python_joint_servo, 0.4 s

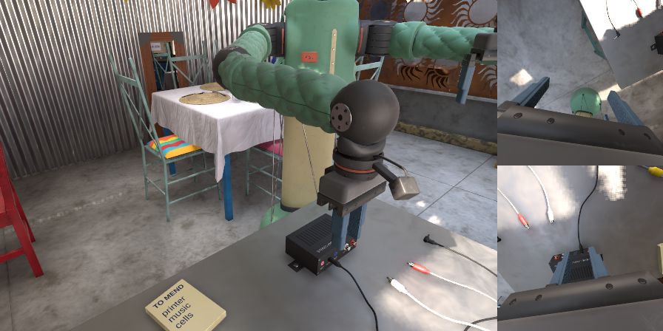R joints 86 8 -83 42 -98 90 -10, 1059 -29 92, 0 0 -100, 70 -72 0, 33. L joints 86 48 -69 98 89 -108 50, 809 285 265, 0 0 -100, 0 -100 0, 110. Torso joints 641. Camera 1476 -138 417, -90 -11 -43, -11 99 -2
right.servo_j([1.498, 0.138, -1.446, 0.735, -1.707, 1.577, -0.182])
right.gripper.move(0.033)
left.servo_j([1.502, 0.834, -1.205, 1.713, 1.559, -1.884, 0.866])
left.gripper.move(0.110)
torso.move(0.641)

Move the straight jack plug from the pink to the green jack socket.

right.servo_j([1.540, 0.089, -1.440, 0.649, -1.695, 1.608, -0.220])
left.servo_j([1.502, 0.833, -1.206, 1.712, 1.558, -1.885, 0.867])
